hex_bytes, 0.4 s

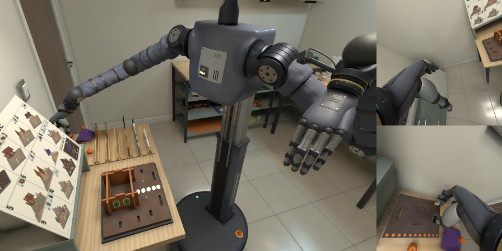R -599 609 846, 4 99 -12, -100 4 -2, 32, tips 15 23 124, 24 71 126, 6 71 125, -10 41 66, -22 39 60. L 258 283 358, 0 100 0, 74 0 68, 96, tips 15 12 123, 21 -106 124, 4 -106 125, -13 -107 122, -28 -104 102. Base. Camera 731, 2 54 84, 100 -3 0

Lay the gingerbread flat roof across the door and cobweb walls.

727A0C9FA7EA800945A8C800800800800800800800800800800800800800800800800800800800800800000800800800800800800800800800800800800800800800800800800
